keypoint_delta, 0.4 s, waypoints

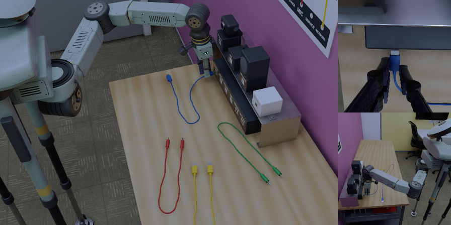R 72 1035 1232, 11 99 3, 26 0 -97, 15. Base. Camera 1081, -4 71 70, 100 6 0

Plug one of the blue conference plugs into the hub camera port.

R508500502504500487496500515 B500500500
